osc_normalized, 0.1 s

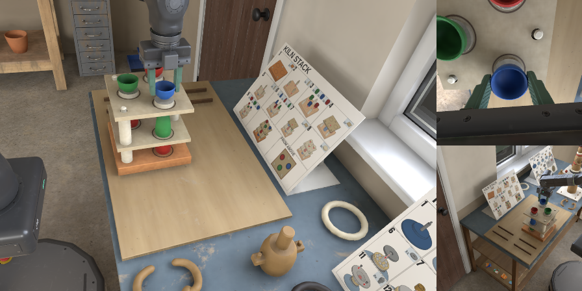R 494 107 256, 0 0 -100, 98 18 0, 52. Base. Camera 386 -615 724, 27 70 -66, 96 -25 13

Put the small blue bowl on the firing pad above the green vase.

[0.000, 0.000, -0.010, 0.000, 0.000, 0.000, 0.17, 0.000, 0.000, 0.000]
